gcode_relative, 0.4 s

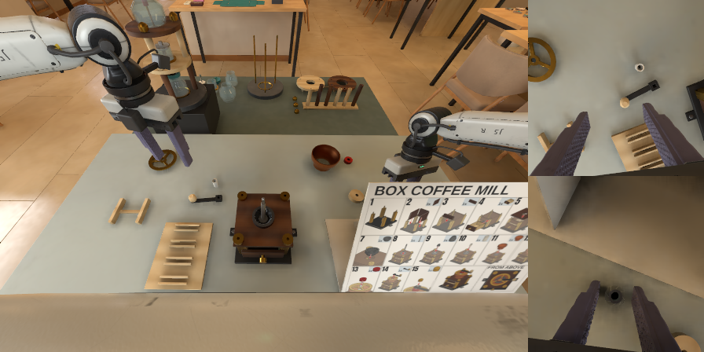R 407 -406 18, -34 -9 -94, -25 97 0, 44. L 459 232 179, 0 0 -100, -25 -97 0, 72. Base. Head 0 54. Camera 143 0 538, 58 0 -81, 0 -100 0

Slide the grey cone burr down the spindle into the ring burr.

T1 G91 G1 X0.0 Y0.0 Z0.0 A0.0 B0.0 C0.0 S0.0
